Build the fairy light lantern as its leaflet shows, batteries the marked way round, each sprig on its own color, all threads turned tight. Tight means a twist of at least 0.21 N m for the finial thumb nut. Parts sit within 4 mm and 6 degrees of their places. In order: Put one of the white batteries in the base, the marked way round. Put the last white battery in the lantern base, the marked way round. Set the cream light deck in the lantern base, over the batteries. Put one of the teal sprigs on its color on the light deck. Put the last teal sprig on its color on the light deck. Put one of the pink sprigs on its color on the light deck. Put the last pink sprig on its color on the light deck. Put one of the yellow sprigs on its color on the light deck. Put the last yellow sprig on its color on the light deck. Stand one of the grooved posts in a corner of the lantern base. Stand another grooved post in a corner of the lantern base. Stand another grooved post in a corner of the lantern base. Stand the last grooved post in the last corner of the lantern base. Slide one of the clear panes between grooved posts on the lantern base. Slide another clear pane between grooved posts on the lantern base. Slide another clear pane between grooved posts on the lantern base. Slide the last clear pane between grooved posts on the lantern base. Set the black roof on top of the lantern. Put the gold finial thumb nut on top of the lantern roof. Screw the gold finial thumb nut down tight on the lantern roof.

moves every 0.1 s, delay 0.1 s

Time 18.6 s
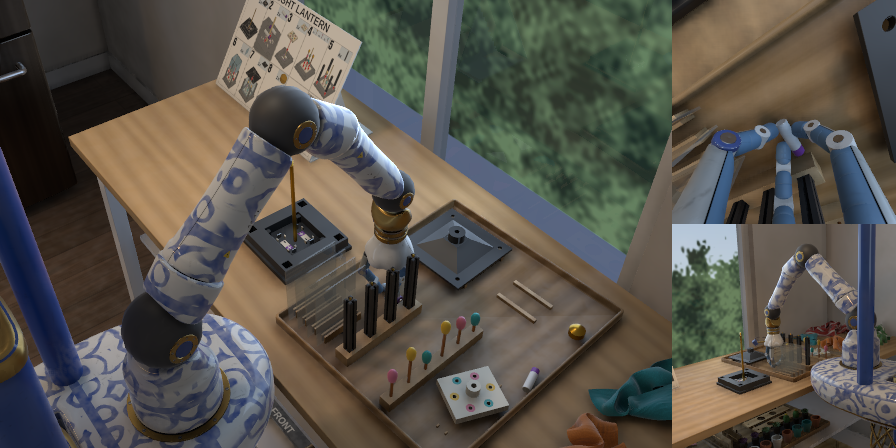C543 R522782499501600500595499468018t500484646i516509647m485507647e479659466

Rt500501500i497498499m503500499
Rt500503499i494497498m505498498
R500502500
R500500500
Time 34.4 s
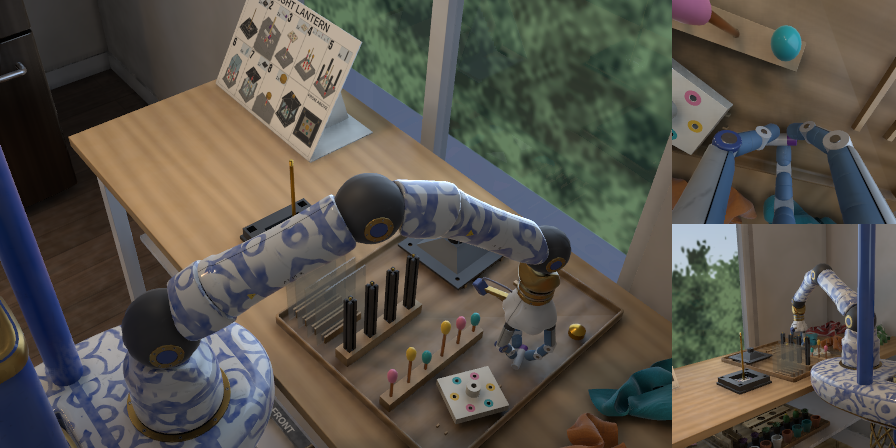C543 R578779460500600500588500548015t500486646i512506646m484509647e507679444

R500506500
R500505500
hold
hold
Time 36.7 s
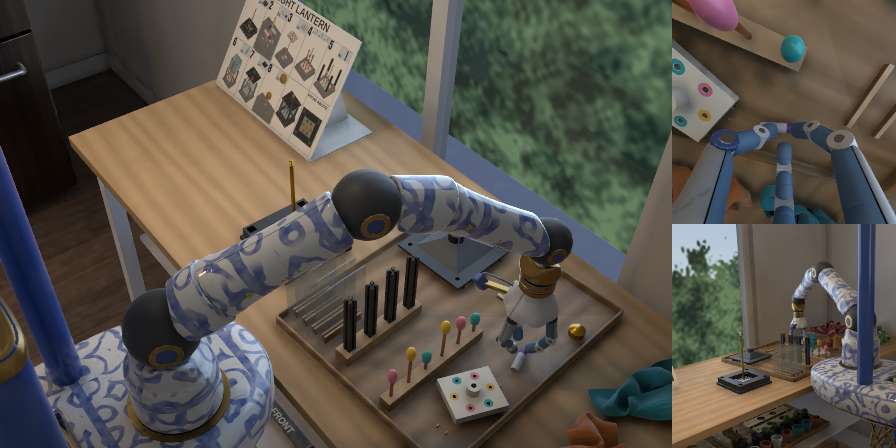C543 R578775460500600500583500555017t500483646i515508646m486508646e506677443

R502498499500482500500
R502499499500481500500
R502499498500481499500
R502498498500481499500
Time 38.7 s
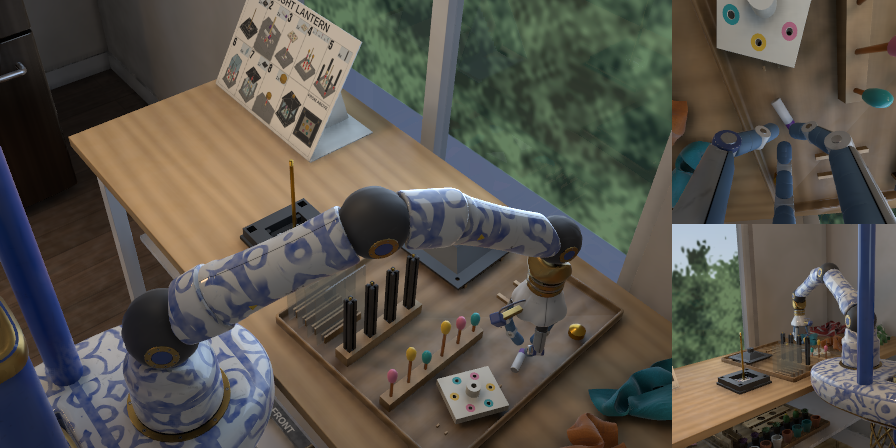C543 R580773459500600500502500600015t500485646i513508646m487508647e509679437

R501513500
R501513499499499499500
R500514500
R499514500500500500500
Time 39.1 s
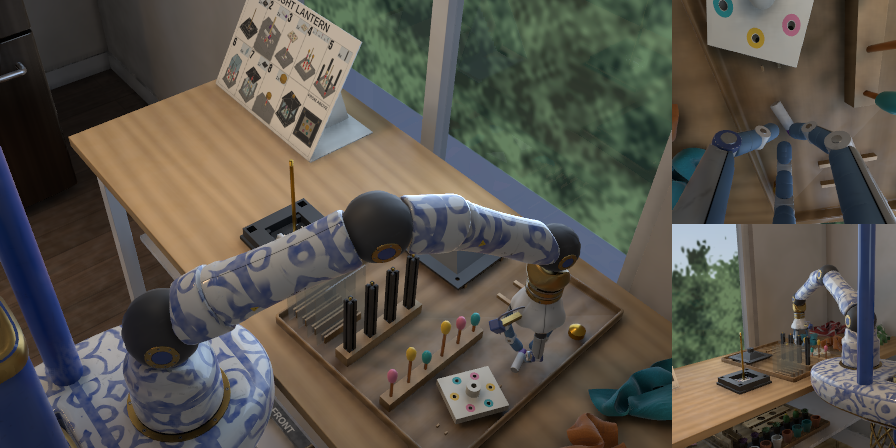C543 R581778458500600499501501600015t500485646i513508646m487508647e510682437

R500512500
R501509500
R500507500
hold
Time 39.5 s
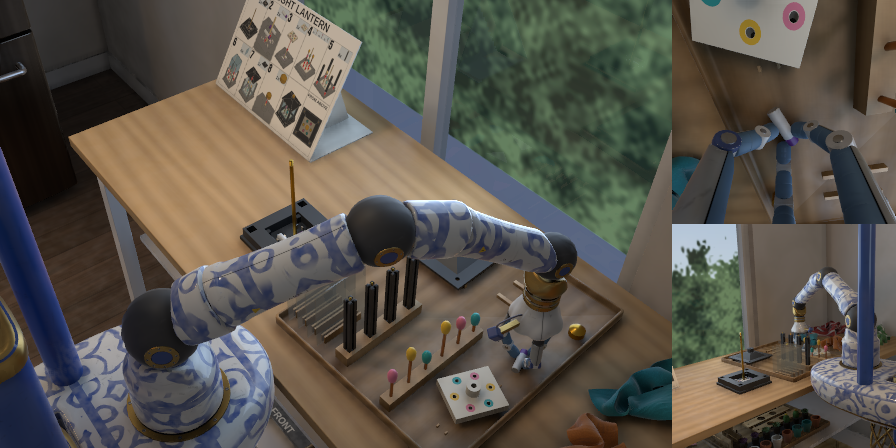C543 R581782459500600500501500600018t500484646i516509647m486507647e511684437

Rt500502500i499500500m502500500
Rt500503499i495497498m505498498
hold
R500501500
R500498500
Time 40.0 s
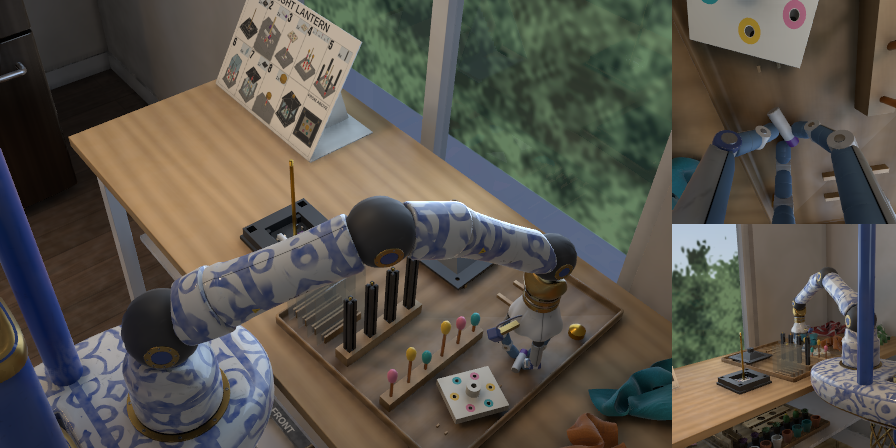C543 R581782459500600500501500600016t500485646i516509647m487506646e511684437

R500493500m503500499
R499488500
R500488500
R500492500
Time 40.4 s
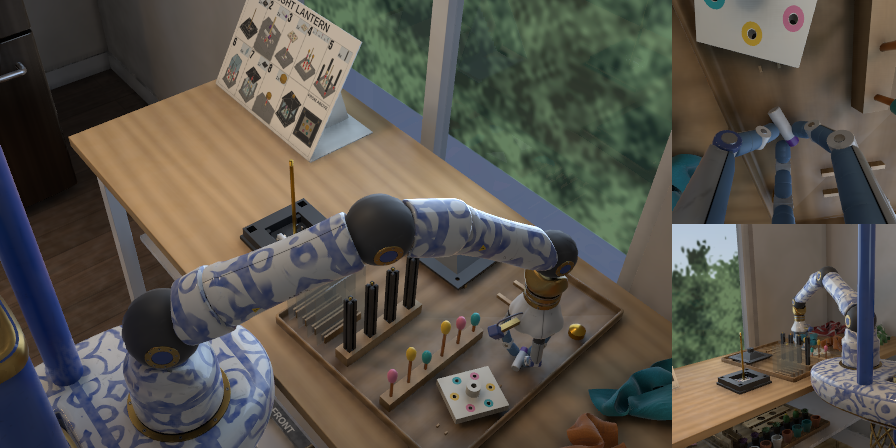C543 R581779459500600499501501600016t500485646i516509647m488506646e510682437

hold
hold
R500499500
hold
R500499500
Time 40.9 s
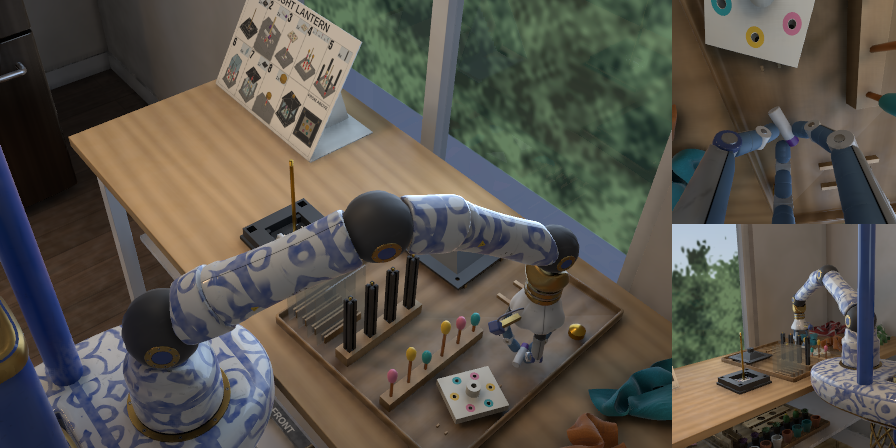C543 R581778459500600499501501600016t500485646i516509647m488506646e510681437

R500495500
R499488501
R496479507
R491472516500499500500
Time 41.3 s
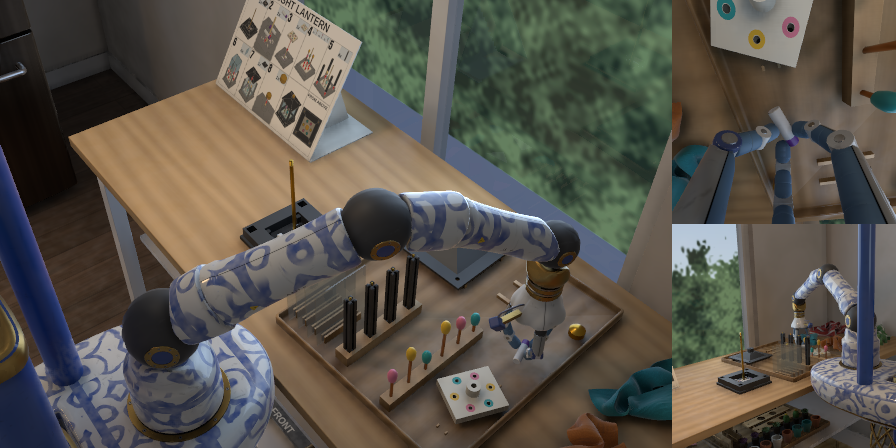C543 R580774459500600499501501600016t500485646i516509647m488506646e509680437

R484469528499496499500
R478471537499494498500
R473475543499492497500
R470479545499490496500
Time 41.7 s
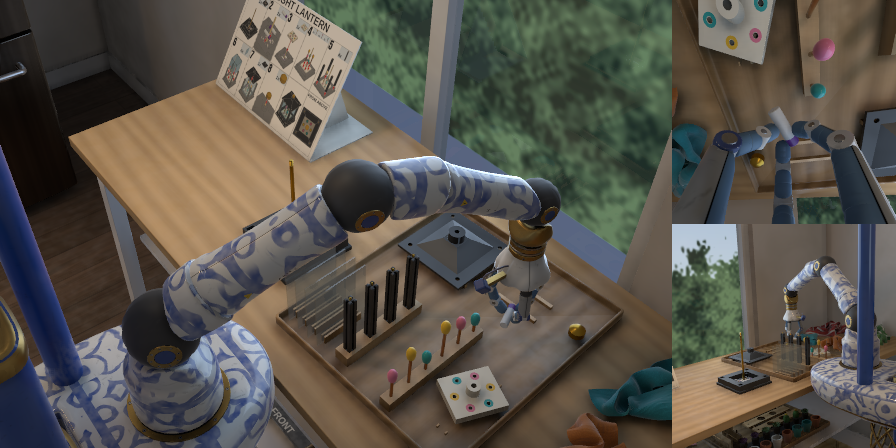C543 R573762472503600499495501600016t500485646i516509647m488506646e503671441

R468482545498489496500
R466485545498489496500
R465486544498489496500
R464487544498488496500
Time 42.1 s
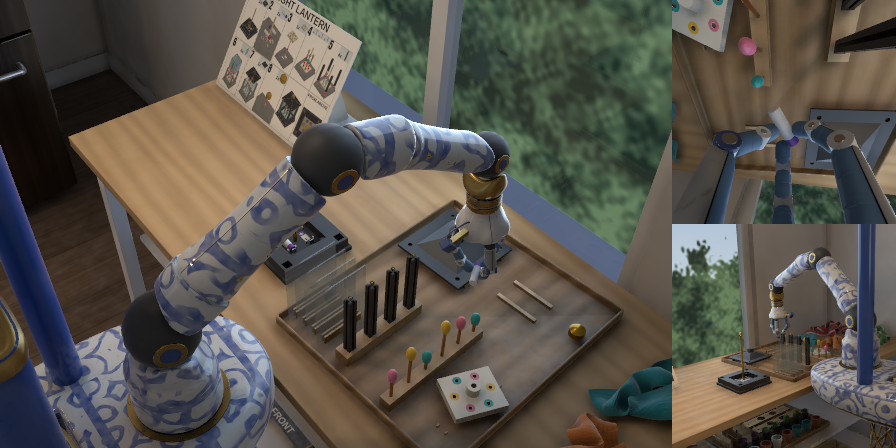C543 R560755491510599497480505598016t500485646i516509647m488506646e494663449

R463488543497488496500
R461489542497488496500
R460489541497487496500
R460490540497487496500
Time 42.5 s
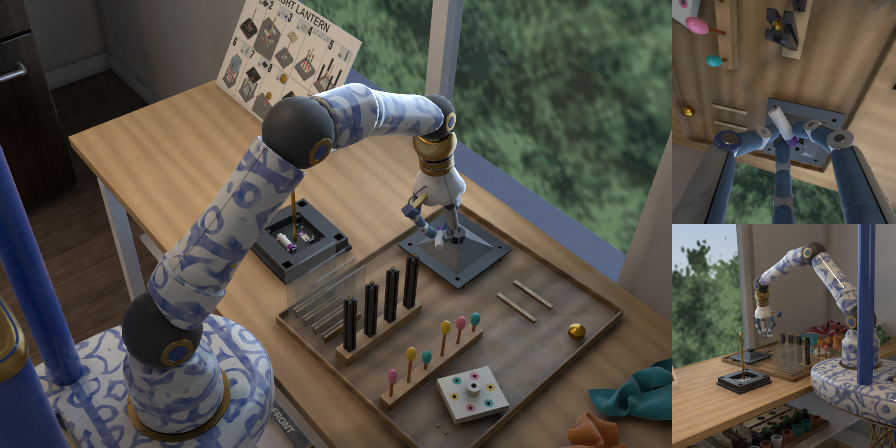C543 R545750509517598495463511592015t500485646i516509647m488506646e484657457

R459491539496487496500
R458491538496487496500
R456491537495487495500
R455492536495487495500
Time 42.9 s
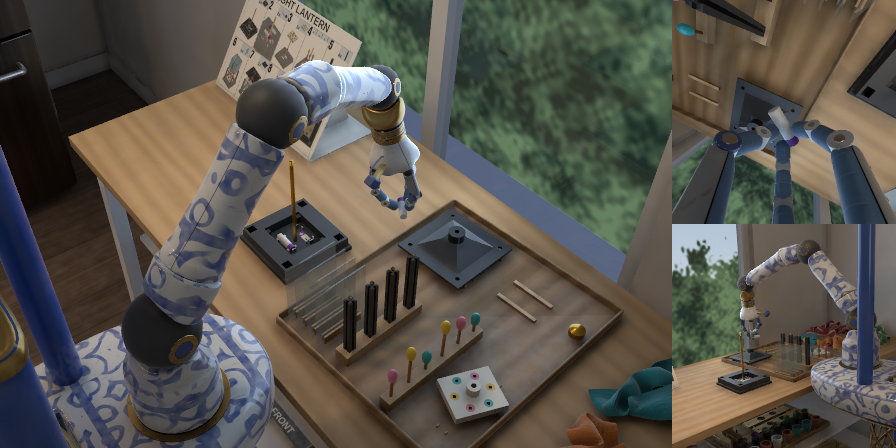C543 R528746526524597494447518583015t500486646i516509647m488506646e475655464

R454494534495488496500
R453495533495488496500
R452497531495488496500
R450499530495488496500
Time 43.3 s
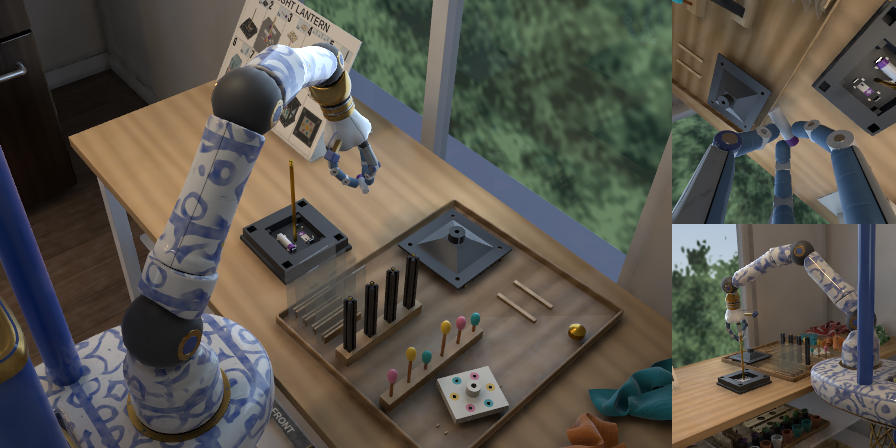C543 R509744540532594491435528570015t500486646i516509647m488506646e466656473

R449503526495489496500
R450508523495489496500
R453517517495490497500
R459526510495491497500
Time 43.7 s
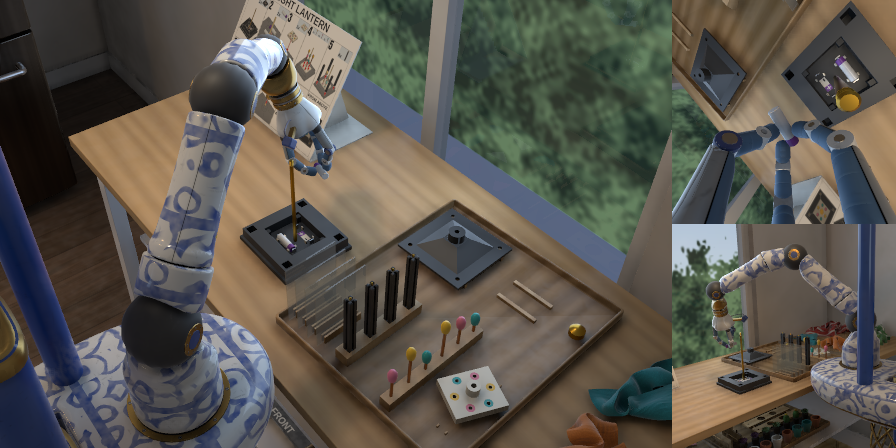C543 R488746551538592490426537556015t500486646i516509647m488506646e457659481

R472537500496491497500
R485544492496492497500
R497542487496494498500
R503535486497495499500
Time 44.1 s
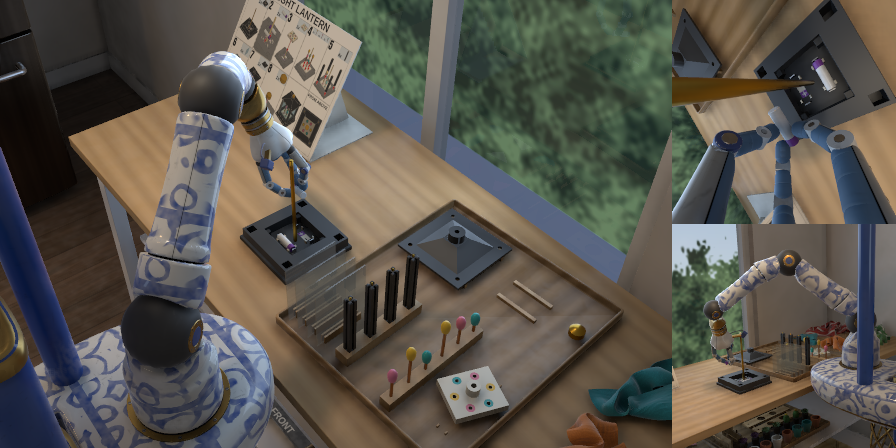C543 R478764550544589488422545544015t500486646i516509647m488506646e451665489

R505523488
R503513491
R501506495
hold
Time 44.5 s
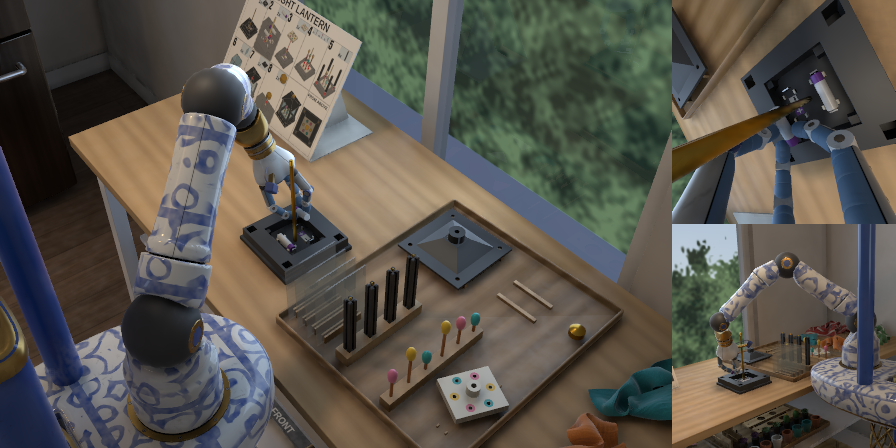C543 R480771547545589488421545541015t500486646i516509647m488506646e452666489

hold
R500500500
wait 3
R501502497500500499500
R501505494
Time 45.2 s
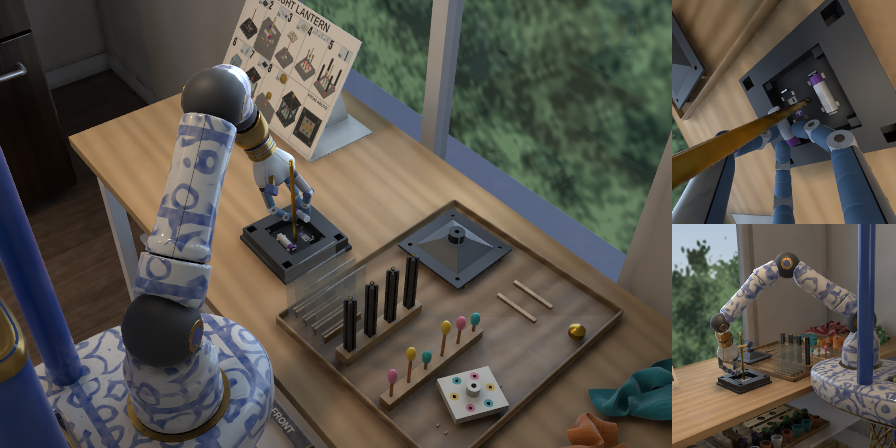C543 R480771546545589489421545541015t500486646i516509647m488506646e452666489

R501507492501501499500
R501508492
R501509493
R500510496
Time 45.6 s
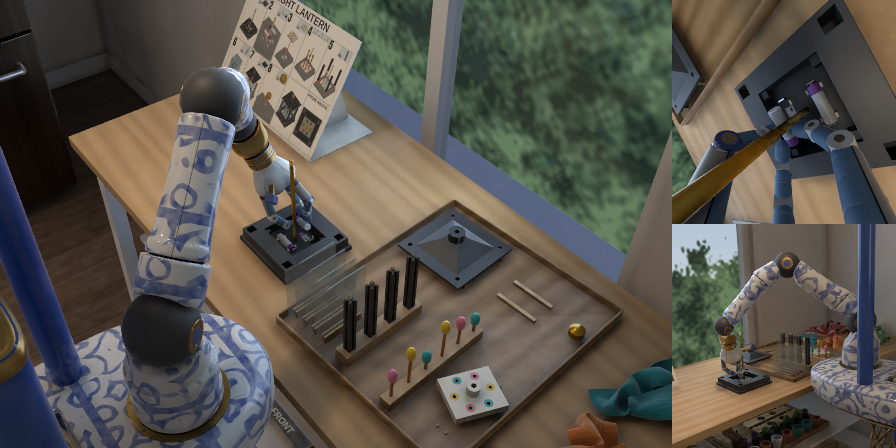C543 R480775543546588489422546542015t500486646i516509647m488506646e452666489

R500509498500501500500
R500507500
hold
R501501500
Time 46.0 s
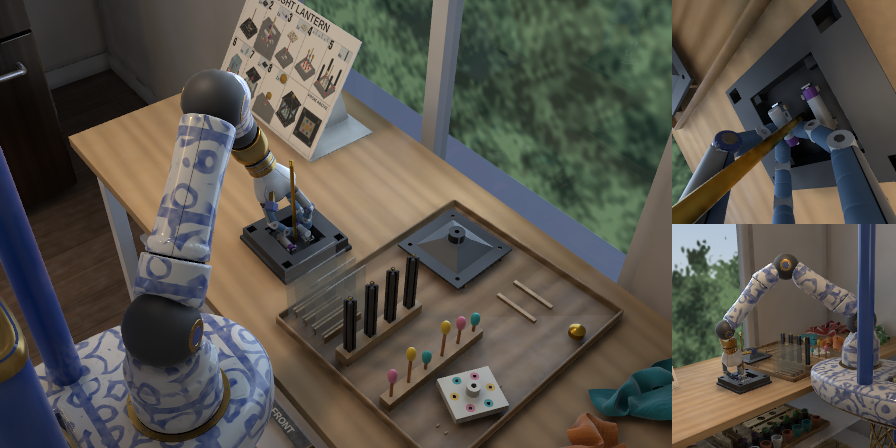C543 R480778543546588489422546543015t500486646i516509647m488505646e452667490

Rm502500499
hold
hold
Rt500500499i496498498m500501500
Rt500497500i498500499m496504501
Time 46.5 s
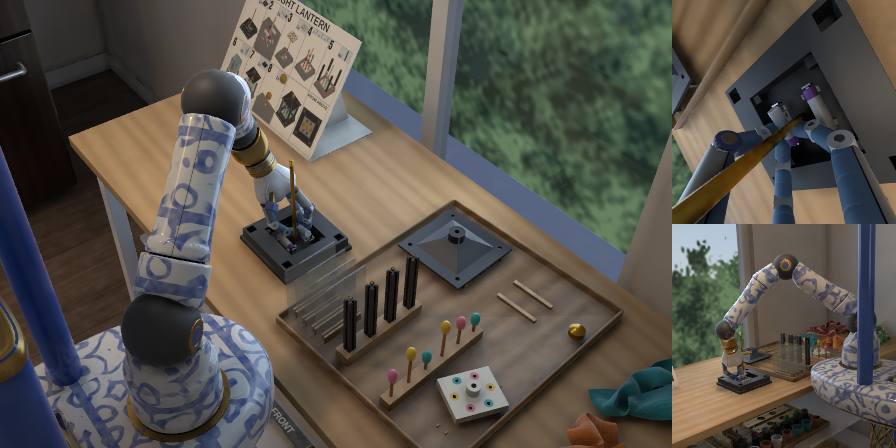C543 R480778543546588489422546543014t500486646i517509647m489505645e452667490

Rt500495501i500501500m494505502
R500500500t500495501i501501499m493505502
Ri502501500m492505502
Rm492505502
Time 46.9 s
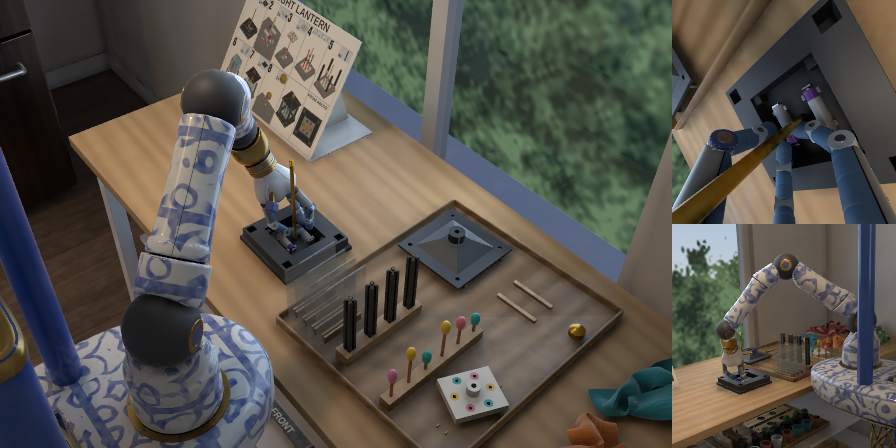C543 R480778542546588489422546543019t500481647i517510647m488507645e452667490

Rm492505502
Rm491505503
Rm491504503
Rm490504503
R501500501
R501497502m489504504
R500492503t500497500i503501500m486506503
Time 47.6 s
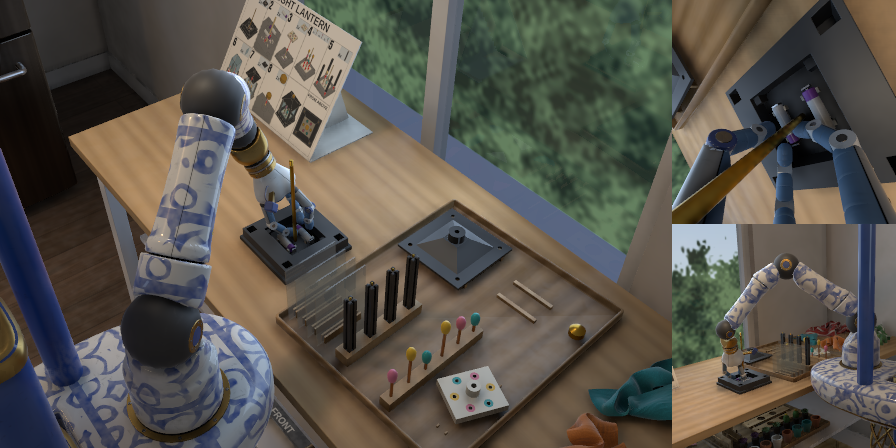C543 R480778542546588489422546543023t500480647i517510646m485510645e452667490

R500488504t500494500i505503500m483507503
R500484505m483505502
R500479506501502500500
R500473508503504500500m501499499
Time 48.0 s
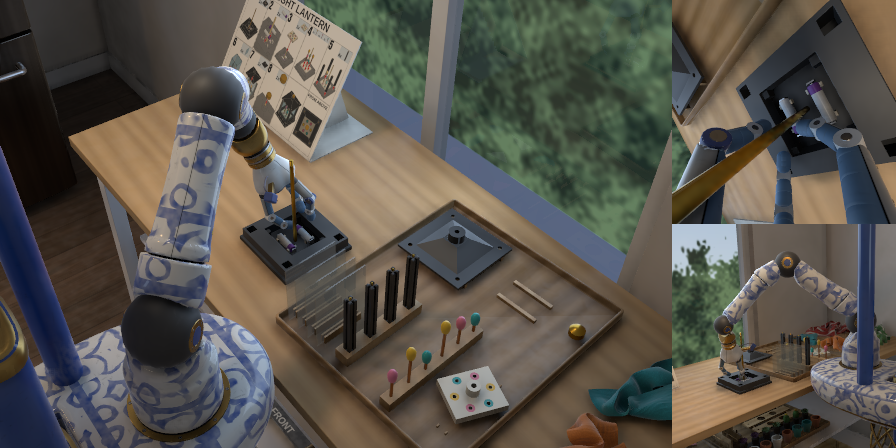C543 R480772544546588489422546543041t500475647i521513646m470516648e451665489

R503463510505508500500m508497498
R509456512507510501500m509496498
R521455510508512501500
R533458505508513501500
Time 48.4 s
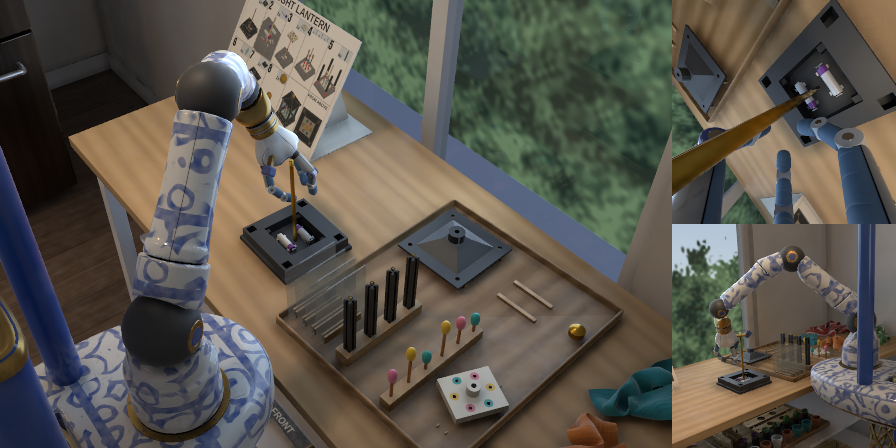C543 R482756549544590491428541556037t500474647i522513647m475514647e451660484

R542467496508514502500
R547476487509515502500m501500500
R549483478510515502500
R547489472510516502500
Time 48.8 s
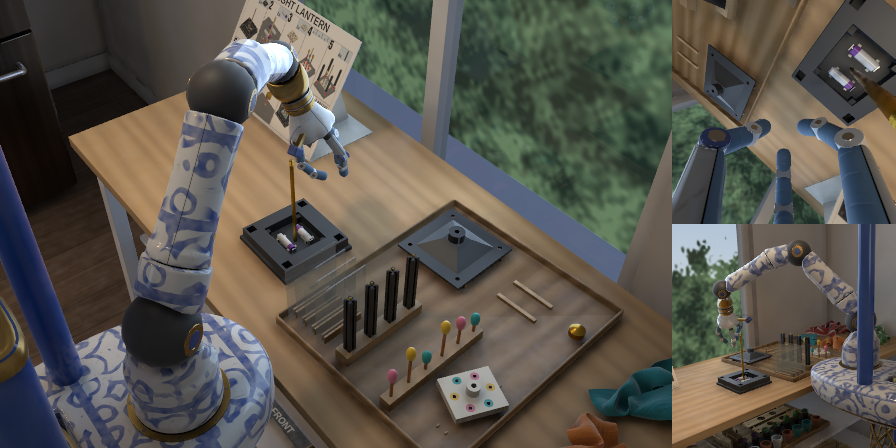C543 R500744545540592494441531574036t500474647i522513647m477513646e457656477

R545493467509516502500
R543495464509516502500
R540497462509517503500
R538498459509517503500
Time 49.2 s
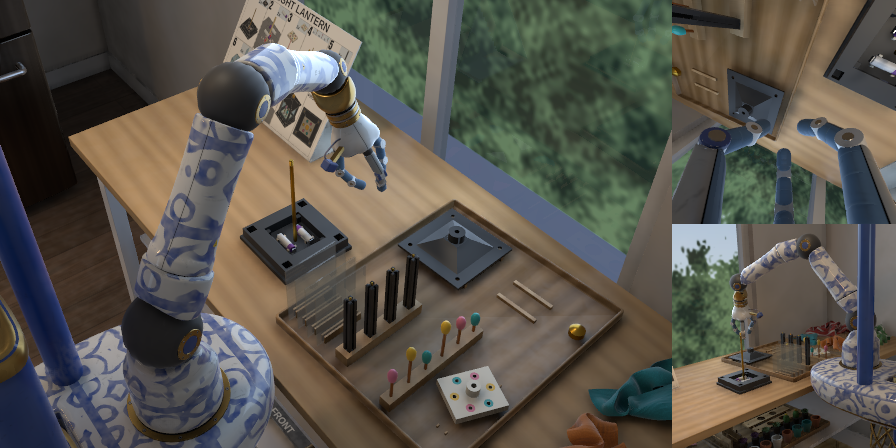C543 R518741531536593498459518590036t500474647i522513647m477513646e462650467

R536499458509517503500
R533500458508517503500
R531501457508517504500
R530502455508517504500
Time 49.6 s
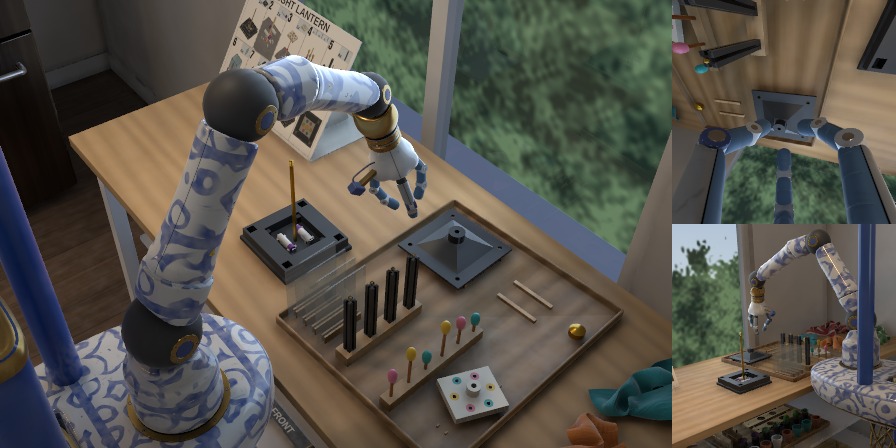C543 R532741513532595501483504598036t500474647i522513647m477513646e466646457

R528503454508517504500
R527504453508518504500
R526505452507518504500
R524505451507517504500
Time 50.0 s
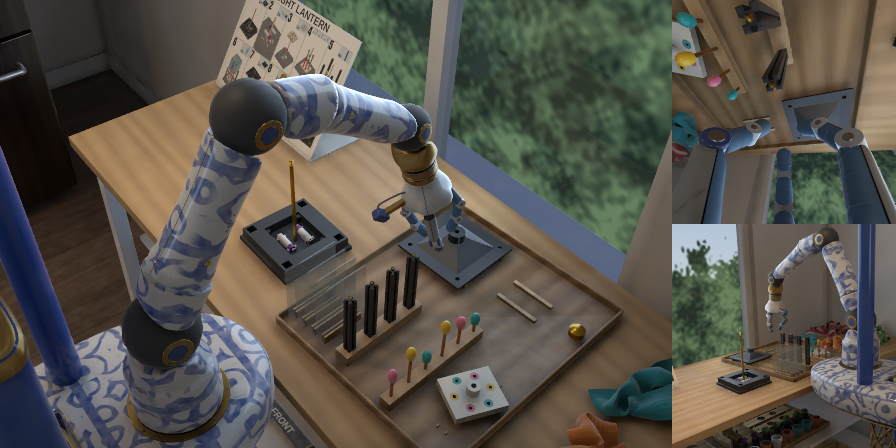C543 R545743491527596506511491599036t500474647i522513647m477513646e470644446

R522507450507517505500
R520509448507517505500
R518512447506517505500
R516513447506516505500
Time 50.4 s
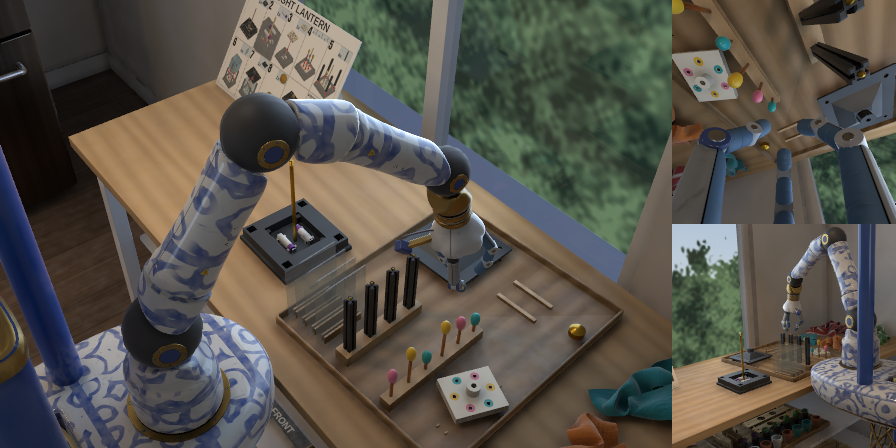C543 R552746472522597509533483593036t500474647i522513647m477513646e473644440

R512517448506516505500
R509521449505515504500
R504527452504515504500
R499532458504514504500
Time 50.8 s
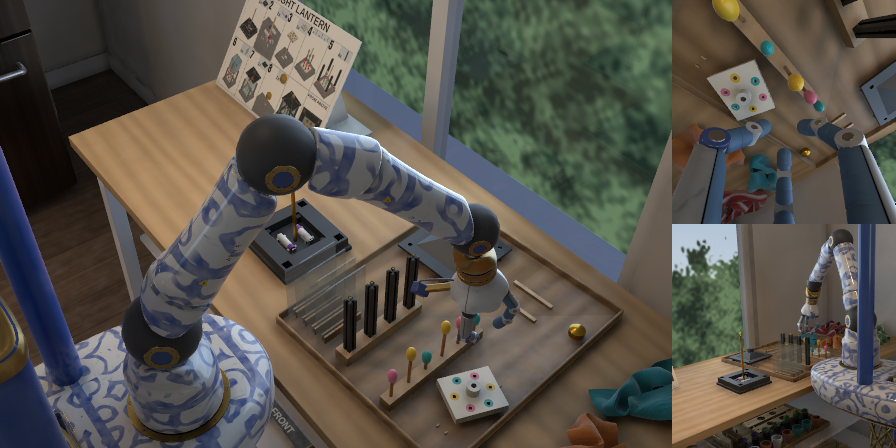C543 R557754451519597513554479581036t500474647i522513647m477513646e479646431

R496534470504511504500
R495533481503509503500
R496524491502506502500
R497515496501503501500
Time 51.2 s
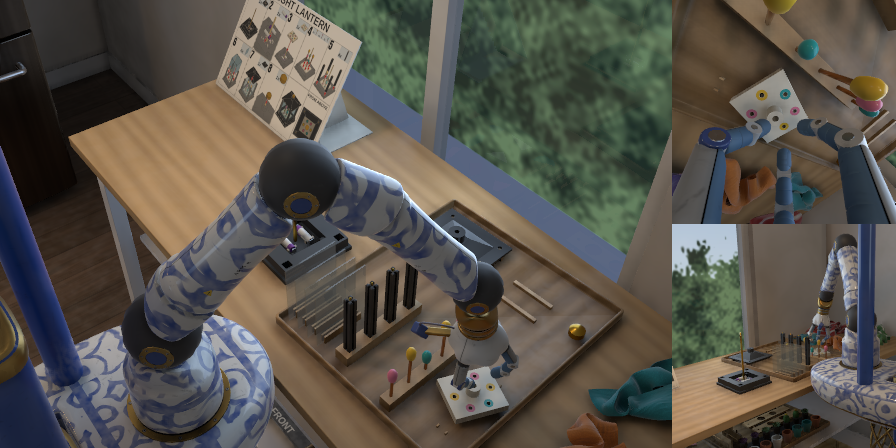C543 R555768439515598515568478570036t500474647i522513647m477513646e485650425

R499507499
R500503500500501500500
hold
hold
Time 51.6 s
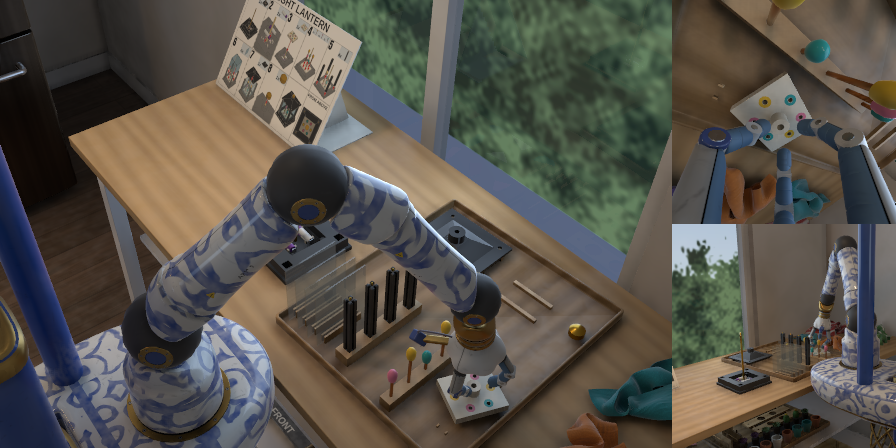C543 R554771439515598516569478569036t500474647i522513647m477513646e488652424

hold
R499502500499500500500
R498505499
R498509498499501500500
R498511498499501501500
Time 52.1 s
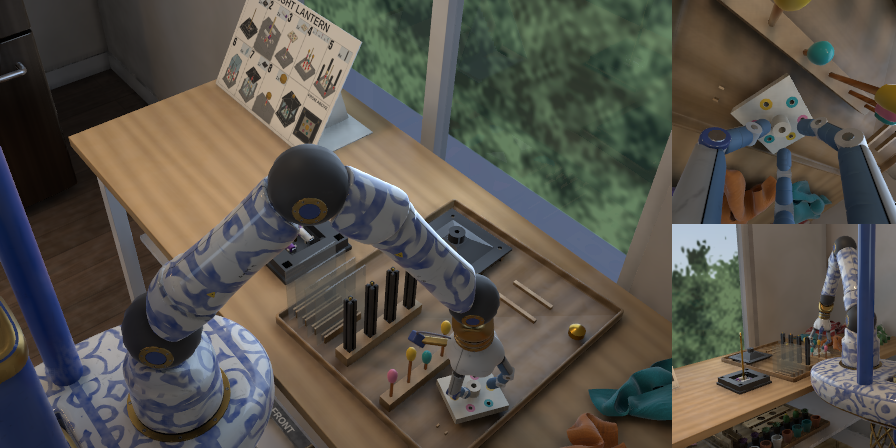C543 R554772438515598515569479569036t500474647i522513647m477513646e488652425

R499510500
R500507500
R500504500
hold
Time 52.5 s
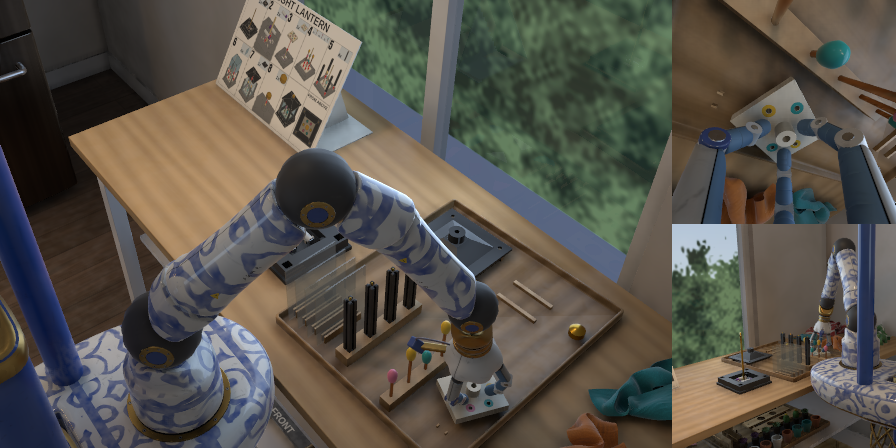C543 R554776438514598514570480568036t500475646i522513647m477513646e490654425

hold
Rt500502500i498498500m502499500
Rt500507500i493496500m507496500
Rt500511500i490494500m510494500
Rt500510501i490495500m510494500
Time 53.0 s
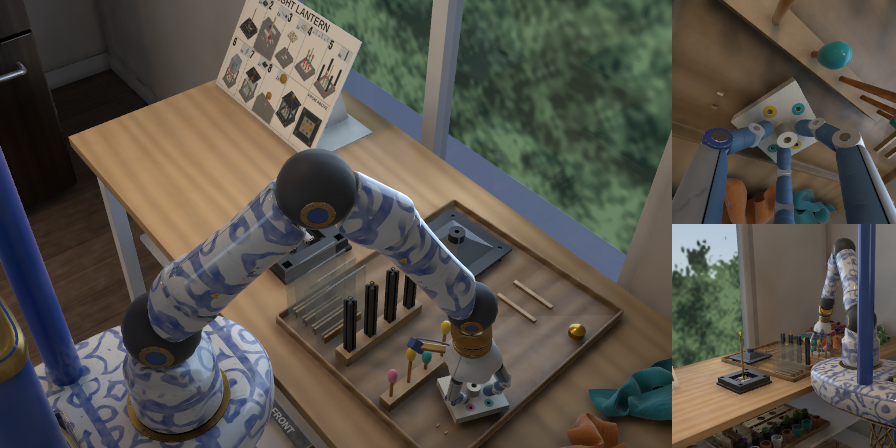C543 R553776438514598514570480569027t500479646i519511647m481511647e490654425

Rt500500499i497498498m502499498
Rt500501497i494497495m505497495
Rt500505495i490494492m510494492
Ri490495495m510495495
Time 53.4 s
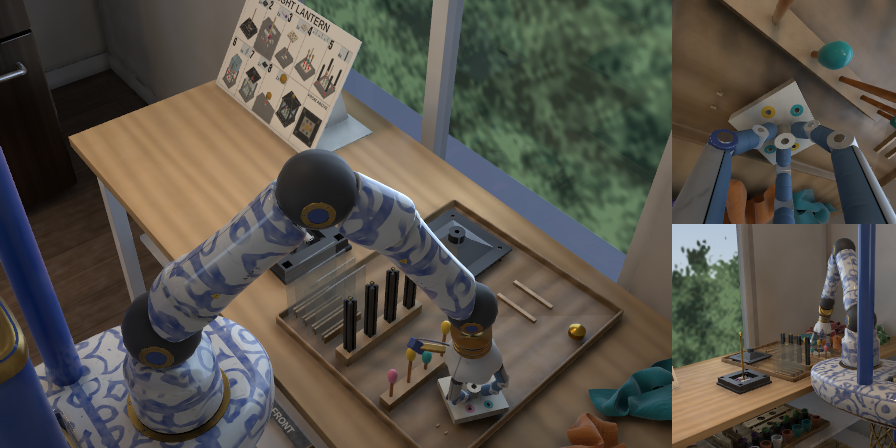C543 R554776438514598514570480569020t500483645i515508646m483509645e490654425

Ri492496496
hold
hold
R500494500
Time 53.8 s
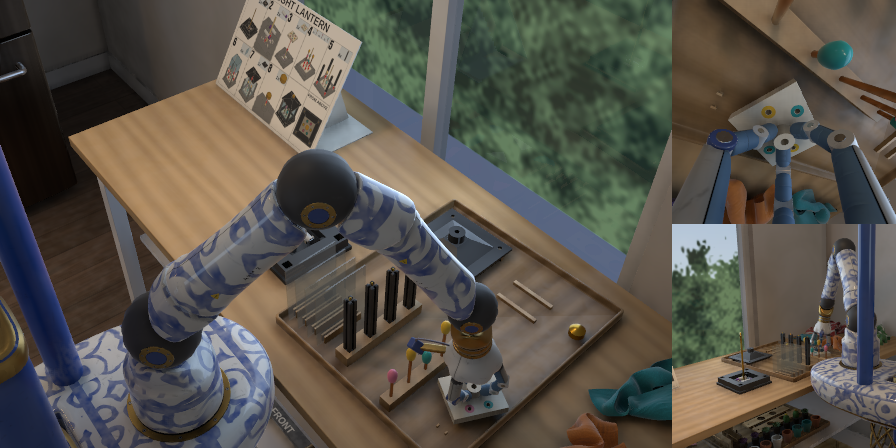C543 R554776438515598514570480569019t500483645i515508645m484508645e490654425

R500488500
R500481500500501500500
R499474500500502500500
R498464502500505500500
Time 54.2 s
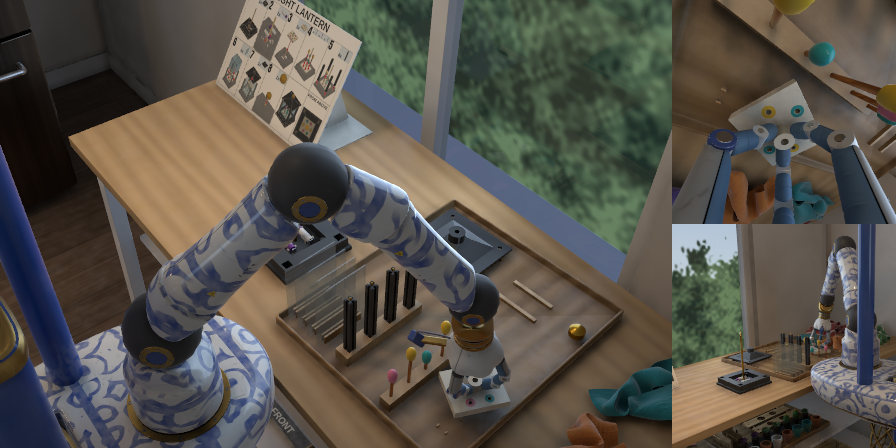C543 R553771438515598514571480568019t500483645i515508645m484508645e488652425

R496456504499508501500
R493451509499509501500
R490451515500510501500
R485455525500512502500
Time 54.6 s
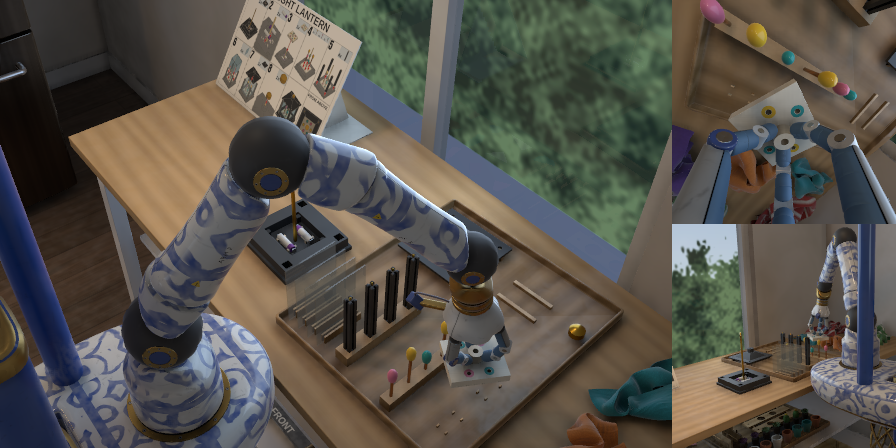C543 R551752441516598512578480560019t500483645i515508645m484508645e477645428

R481461533499513502500
R479470542499513501500
R478477546500513501500
R477482548500513501500
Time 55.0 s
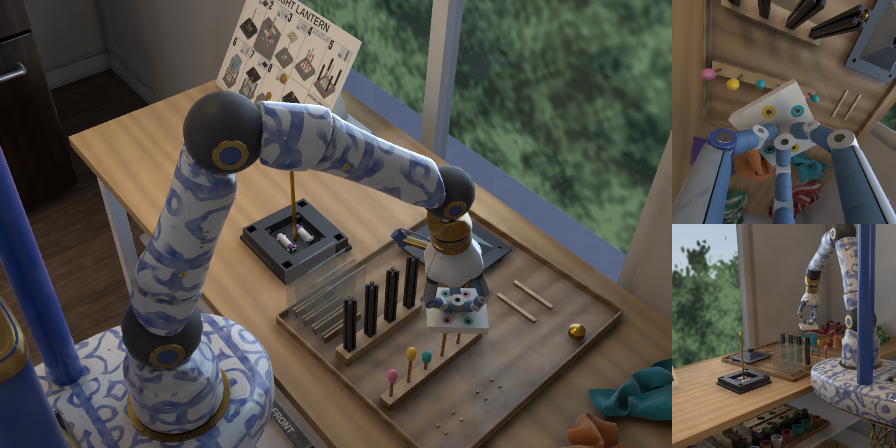C543 R542736458517598508589482542019t500483645i515508645m484508645e462638434

R477484548500513501500
R476486549500514501500
R474487548500514501500
R473487547500514501500
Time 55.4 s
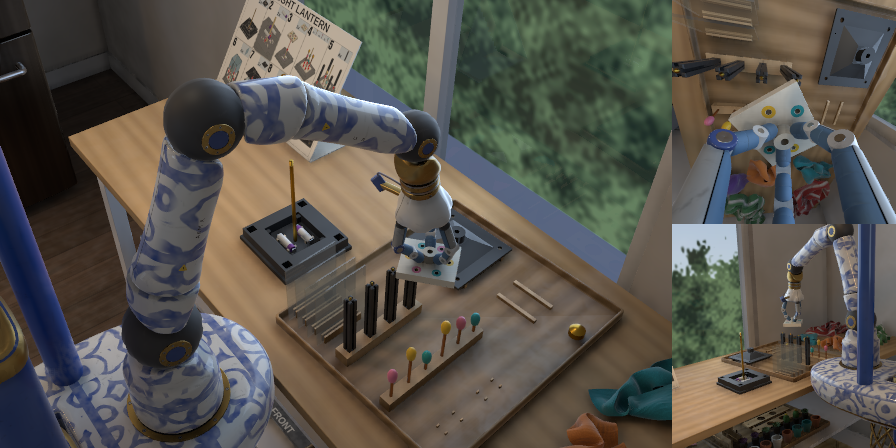C543 R533730478517598504596483524019t500483645i515508645m484508645e457638438

R471487546500515501500
R469488545500515500500
R468489544500514500500
R466488543500514500500
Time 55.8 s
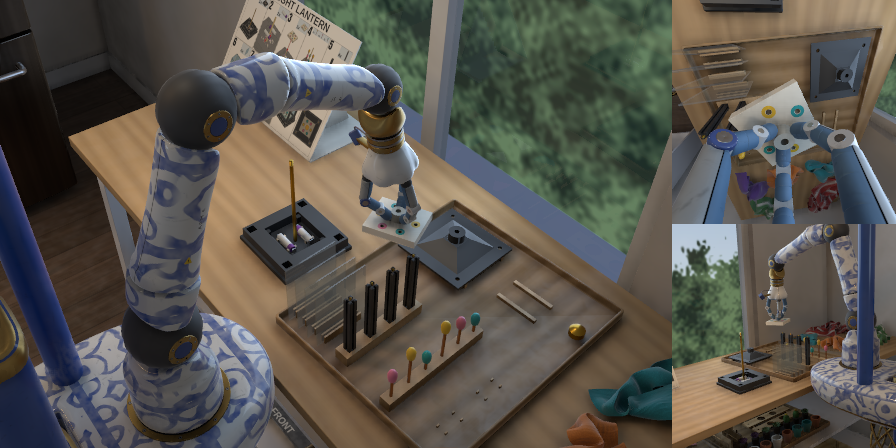C543 R522725495518598500598482505019t500483645i515508645m484508645e455638442

R465488542500514500500
R463489540500513500500
R462490538500513500500
R460491537501513499500
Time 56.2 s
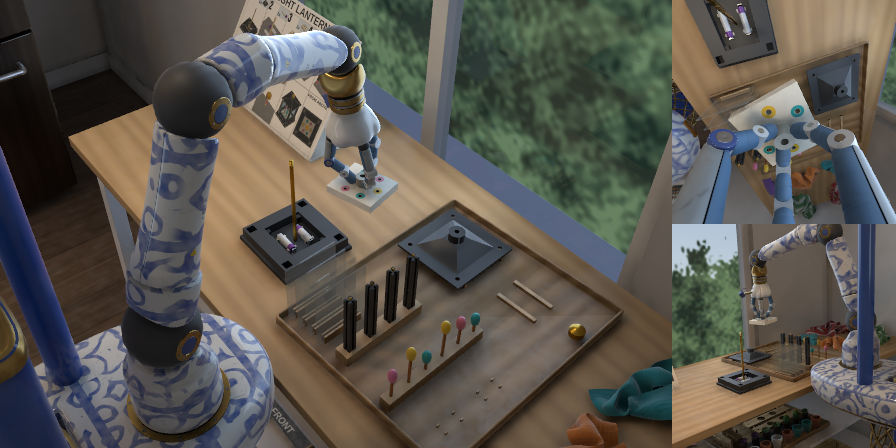C543 R507721513518598496597482486019t500483645i515508645m484508645e453639449

R459492536500512499500
R457492534500511499500
R457494533500511500500
R461495528501509500500
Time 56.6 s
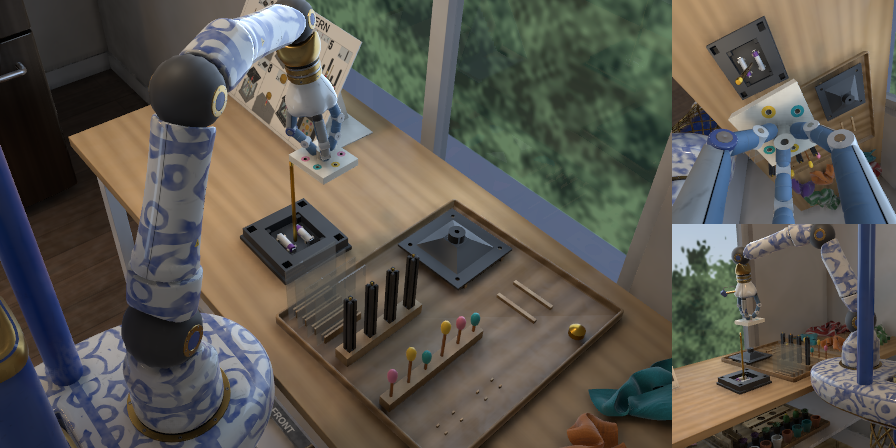C543 R490717528519598493593480469019t500483645i515508645m484508645e450641457

R467498522500507500500e497505514
R477501514500505499500e499504510
R487504508
R494507503
